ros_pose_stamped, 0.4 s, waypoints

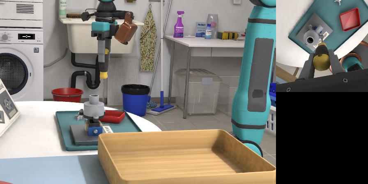R 562 -70 982, -1 0 -100, -58 -81 0, 31. Camera 874 1430 1217, -27 -94 -22, -96 27 5
pose: {position: {x: 0.5620, y: -0.0703, z: 0.9821}, orientation: {x: 0.952, y: -0.306, z: -0.003, w: 0.000}}
gripper: {position: 0.0311}

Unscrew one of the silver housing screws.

pose: {position: {x: 0.5622, y: -0.0723, z: 0.9839}, orientation: {x: 0.692, y: -0.722, z: -0.004, w: 0.001}}
gripper: {position: 0.0227}
